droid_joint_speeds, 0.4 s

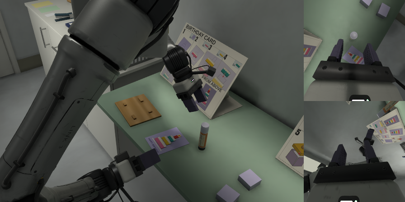R joints -40 33 -51 94 26 58 -84, 55 -115 208, 83 55 9, -28 55 -79, 50. L joints -11 47 -61 128 -15 -55 -133, 205 144 204, 49 -30 -82, -53 -85 0, 56. Torso joints 621. Base. Camera 82 -643 825, -4 79 -62, 100 5 0

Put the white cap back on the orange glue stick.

done
